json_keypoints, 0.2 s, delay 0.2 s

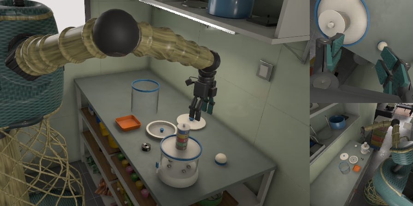R 724 -437 312, 1 0 -100, 90 43 1, 74. Base. Camera 162 -1319 884, 32 82 -47, 94 -33 7
{"arm": {"points": [722.0, -436.4, 431.6, 681.2, -457.1, 311.1, 766.2, -416.5, 312.2]}, "base": [0.0, 0.0, 0.000]}

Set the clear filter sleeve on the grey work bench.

{"arm": {"points": [650.8, -441.9, 430.0, 608.0, -462.0, 310.1, 694.1, -423.8, 310.0]}, "base": [-0.1, 0.0, 0.000]}
